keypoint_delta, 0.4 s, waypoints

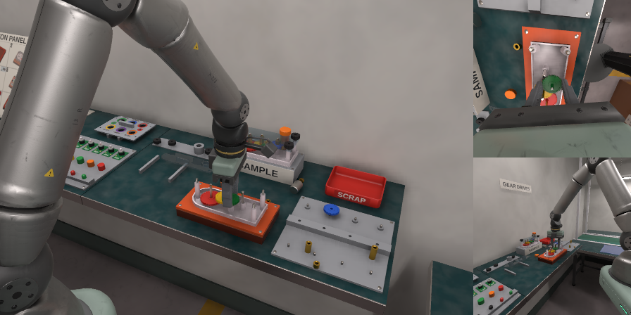R -13 537 680, 0 100 0, -27 0 -96, 38. Base. Camera 601, 0 54 84, 100 0 0

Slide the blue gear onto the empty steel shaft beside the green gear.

R500508500504500514496500486 B500500500
